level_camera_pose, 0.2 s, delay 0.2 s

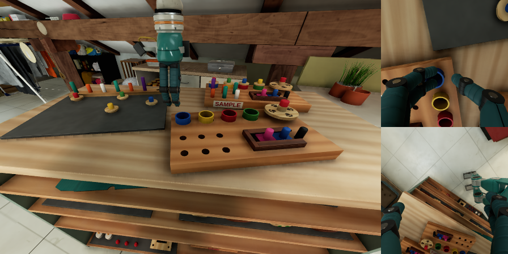R 386 -96 -123, 0 100 0, -85 0 -53, 126, tips 0 -75 146, 12 74 147, -12 74 147. L -44 147 342, 0 100 -1, 12 1 99, 22, tips 0 20 146, 12 -19 147, -12 -19 147. Base. Head 46 36. Camera 239, 0 59 81, 100 0 0
R597476219500600500415500447126t500500500i500500500m500500500 L489537335500600499512501599022t500500500i500500500m500500500 B500500500 E500500

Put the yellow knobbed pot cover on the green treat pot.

L464537343500600500503500600023
